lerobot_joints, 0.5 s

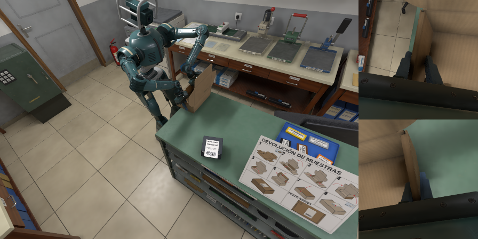R joints 94 32 -124 112 49 -60 97, 474 -134 874, 46 -2 -89, 0 -100 2, 9. L joints 100 16 -126 111 58 -77 99, 457 108 905, 48 28 -83, -2 -95 -32, 29. Torso joints 433. Base. Camera 1018 -816 1786, -44 47 -76, 80 59 -10
{"right_j1.pos": 94.1, "right_j2.pos": 32.2, "right_j3.pos": -124.2, "right_j4.pos": 111.7, "right_j5.pos": 49.1, "right_j6.pos": -59.7, "right_j7.pos": 97.2, "right_grip.pos": 8, "left_j1.pos": 99.7, "left_j2.pos": 15.8, "left_j3.pos": -126.1, "left_j4.pos": 110.9, "left_j5.pos": 58.3, "left_j6.pos": -77.2, "left_j7.pos": 99.0, "left_grip.pos": 26, "t1.pos": 433.0, "forward.pos": 0.0, "left.pos": 0.0, "turn_left.pos": 0.0}

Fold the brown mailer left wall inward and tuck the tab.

{"right_j1.pos": 93.7, "right_j2.pos": 31.7, "right_j3.pos": -125.0, "right_j4.pos": 111.5, "right_j5.pos": 47.5, "right_j6.pos": -61.2, "right_j7.pos": 98.0, "right_grip.pos": 1, "left_j1.pos": 99.0, "left_j2.pos": 20.5, "left_j3.pos": -125.8, "left_j4.pos": 113.0, "left_j5.pos": 55.4, "left_j6.pos": -72.6, "left_j7.pos": 99.7, "left_grip.pos": 0, "t1.pos": 432.1, "forward.pos": 0.2, "left.pos": 0.0, "turn_left.pos": 0.0}
